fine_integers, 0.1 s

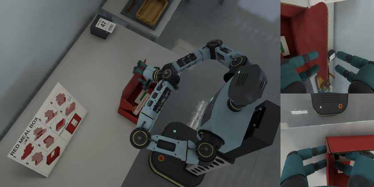R 379 -120 37, 1 10 -99, 6 99 10, 4, tips 19 -7 107, 19 13 107, -19 13 107, -19 -6 107. L 516 -3 327, 74 -4 -67, 67 -4 75, 36, tips 19 26 111, 19 -26 111, -19 -26 111, -19 26 111. Base. Camera 327 604 1594, 9 -38 -92, -87 -47 11
37943,-11970,3660,1021,31337,1602,364,1859,-656,10705,1857,1328,10737,-1857,1347,10747,-1857,-638,10725,51577,-343,32725,17676,16643,7472,3624,1859,2616,11084,1857,-2628,11101,-1857,-2633,11068,-1857,2633,11085,0,0,0

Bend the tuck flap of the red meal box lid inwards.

37942,-11930,3750,1007,31332,1628,0,1859,-161,10419,1857,428,10140,-1857,448,10150,-1857,259,10131,51612,-214,32454,17678,16646,7473,3633,1859,2626,11090,1857,-2610,11084,-1857,-2586,11002,-1857,2561,11018,10,-4,1
